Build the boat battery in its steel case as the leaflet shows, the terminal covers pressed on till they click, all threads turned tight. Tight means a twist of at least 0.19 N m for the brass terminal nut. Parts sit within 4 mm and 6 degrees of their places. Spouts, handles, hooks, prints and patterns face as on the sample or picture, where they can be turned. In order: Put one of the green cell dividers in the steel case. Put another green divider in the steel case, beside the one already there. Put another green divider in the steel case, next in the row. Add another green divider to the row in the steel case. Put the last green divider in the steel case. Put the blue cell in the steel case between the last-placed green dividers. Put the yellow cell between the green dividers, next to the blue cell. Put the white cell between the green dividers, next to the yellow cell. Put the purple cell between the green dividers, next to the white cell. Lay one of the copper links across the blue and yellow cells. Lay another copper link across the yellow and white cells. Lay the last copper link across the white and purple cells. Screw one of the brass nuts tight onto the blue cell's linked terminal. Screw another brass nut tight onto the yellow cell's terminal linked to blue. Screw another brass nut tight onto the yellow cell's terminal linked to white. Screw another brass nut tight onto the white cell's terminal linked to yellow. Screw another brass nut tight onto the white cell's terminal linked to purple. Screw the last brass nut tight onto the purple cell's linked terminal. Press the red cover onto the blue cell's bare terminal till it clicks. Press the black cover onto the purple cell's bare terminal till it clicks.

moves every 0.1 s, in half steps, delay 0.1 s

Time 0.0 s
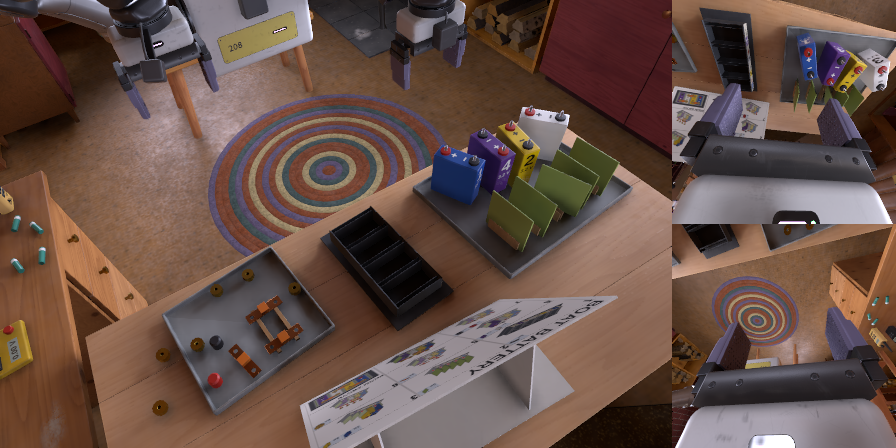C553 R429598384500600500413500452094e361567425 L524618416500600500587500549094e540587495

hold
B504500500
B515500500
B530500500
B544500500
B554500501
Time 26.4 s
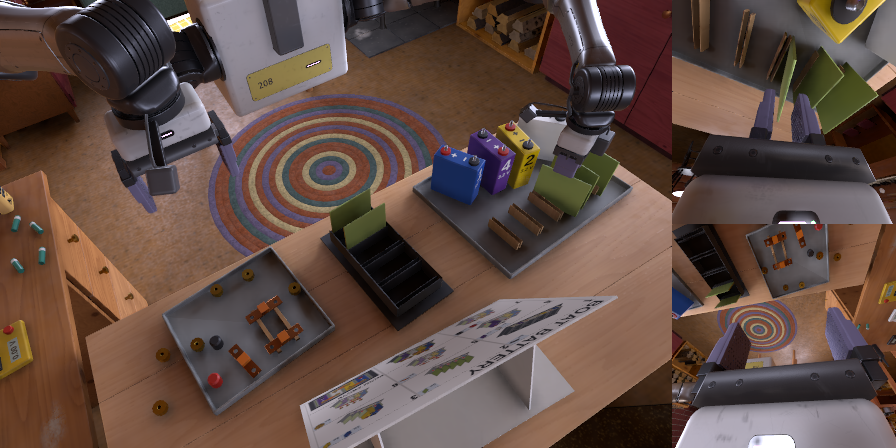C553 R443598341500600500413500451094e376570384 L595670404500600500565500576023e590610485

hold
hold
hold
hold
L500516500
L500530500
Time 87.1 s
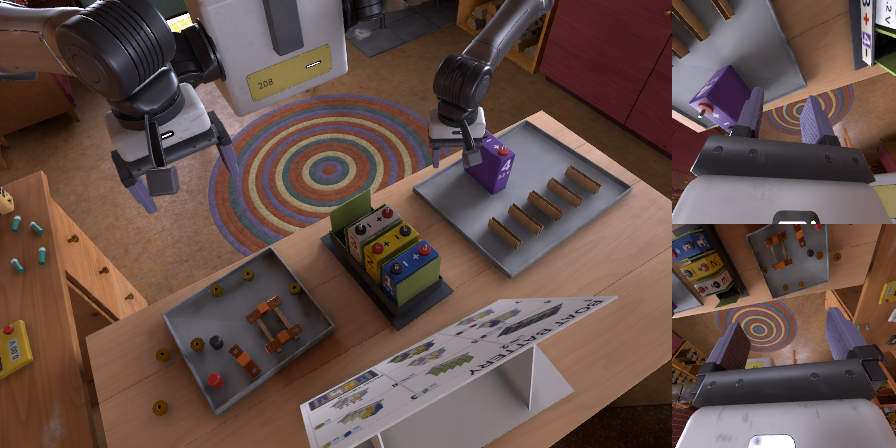C553 R443598341500600500413500451094e376570384 L540664410500600500400500503047e584603474

L583496563500446498500
L578500559502450498500e523508585
L569506551502454500500e517506575
L553510538500466500500e512510556
L535512526500478500500
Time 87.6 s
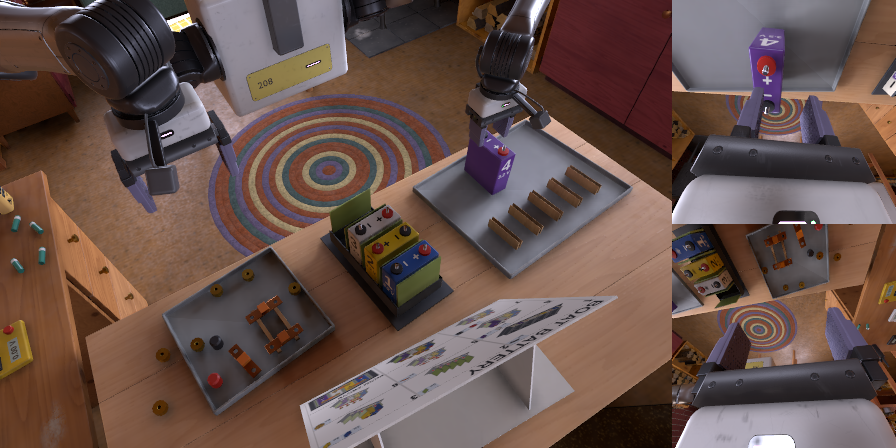C553 R443598341500600500413500451094e376570384 L561664425500600500410500457047e592605498

L517508511
L506502503500496498500
L500500500
hold
L498504500
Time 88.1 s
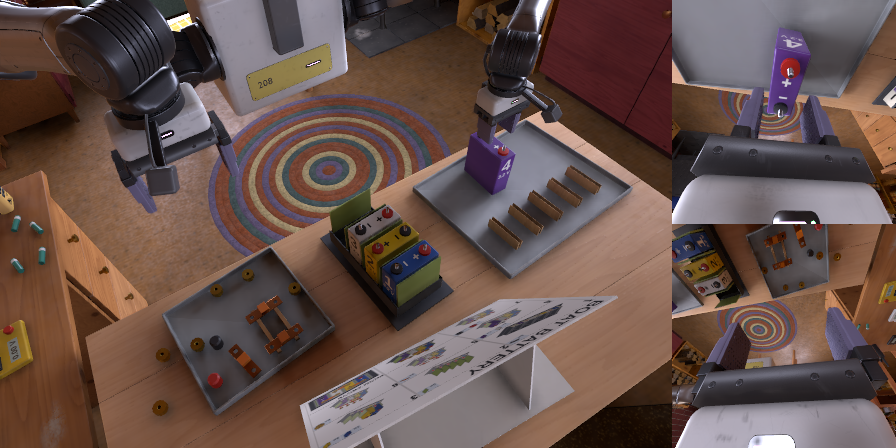C553 R443598341500600500413500451094e376569384 L564666428500600500413500450047e593607503

L498520500
L500536500
L500540500
L500532500
L500518500
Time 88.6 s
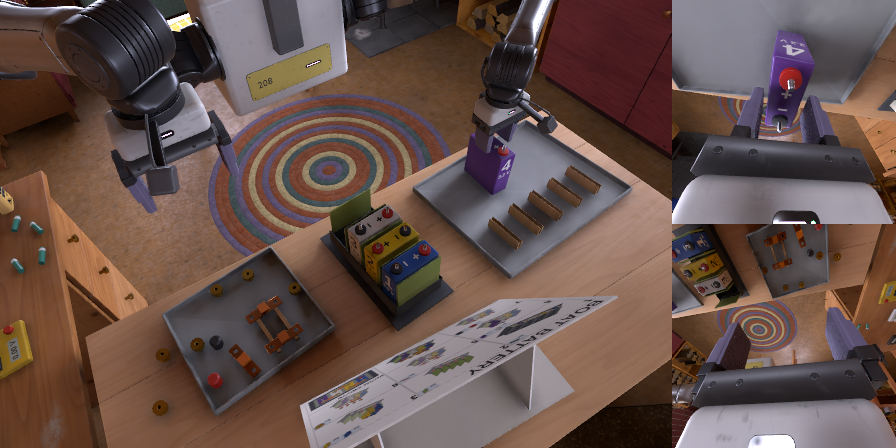C553 R443598341500600500413500451094e376569384 L564673428500600500413500451047e593610502

L500506500
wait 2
L500500500500500500460
L500500500500500500460
L500500500500500500460
hold
L500500500500500500460
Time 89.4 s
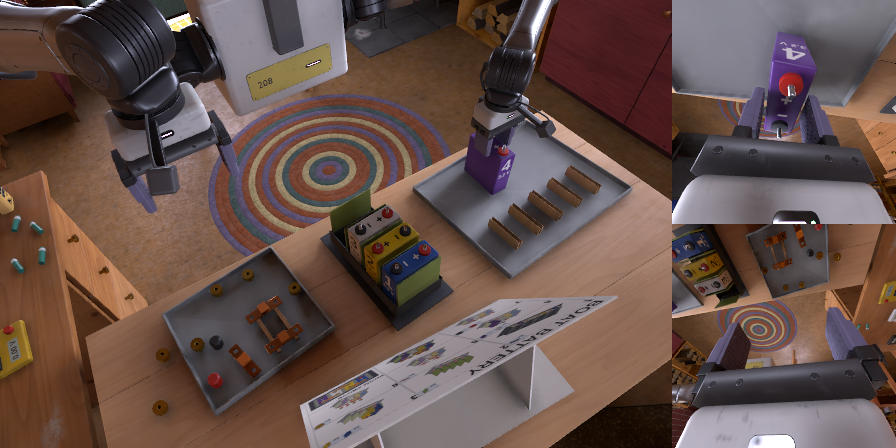C553 R443598341500600500413500451094e376569384 L564674428501600500413500451041e593611502

hold
L500486500
L498460500500502502500
L487436492500508500500
L473426480498518500500e489462480
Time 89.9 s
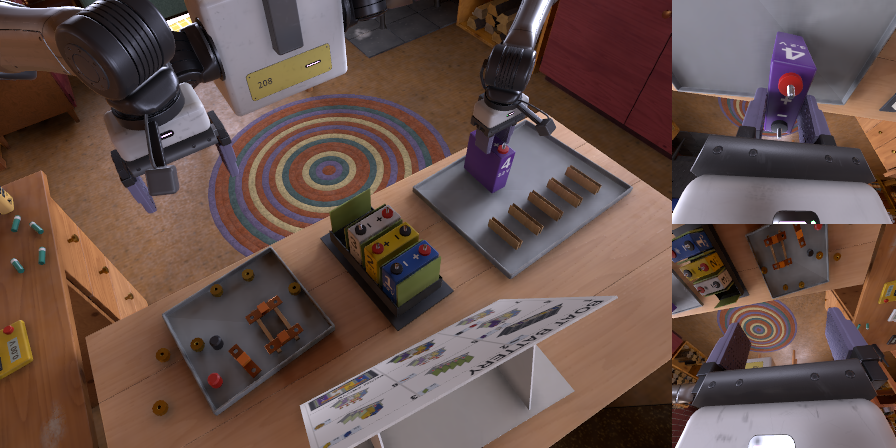C553 R443598341500600500413500451094e376569384 L563670428500600500412500452040e593608502

L448428470498530500500e484458459
L429438461500542500500e481460442
L416448455500550500500e475464427
L412452452500550500500e469466422
L414452454498550500500e465468424
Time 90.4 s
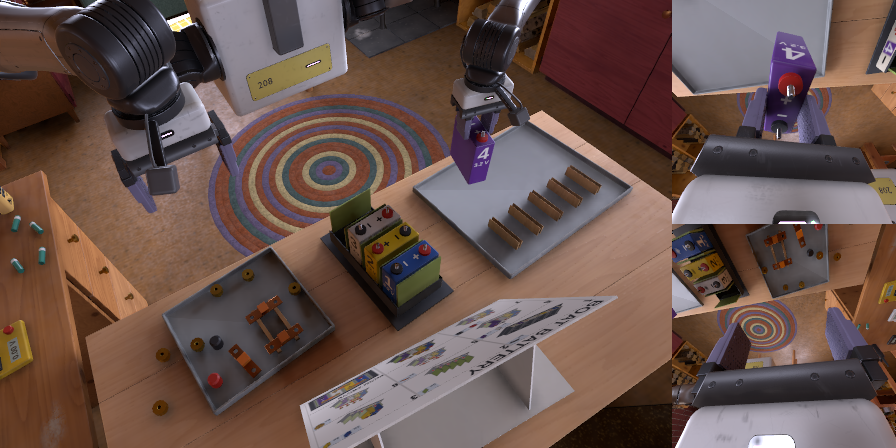C553 R443598341500600500413500451094e376570384 L548656420500600500402500480040e589600490

L416452455498552500500e461470425
L414454454500552500500e457472425
L414454454500550500500e451472426
L414454452498550500500e448476427
L414454452498550500500e444478429
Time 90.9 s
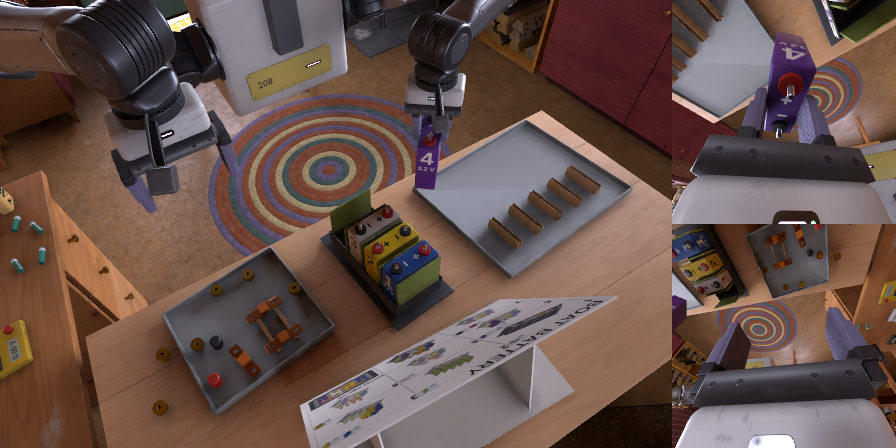C553 R443598341500600500413500451094e376570384 L525644408500600500404500528040e578593470

L410466452500552502500e440484428
L408484452500554502500e437496425
L414504454500550500500e440508430
L423518460500544500500e443514437
L438524468500536500500e455518451
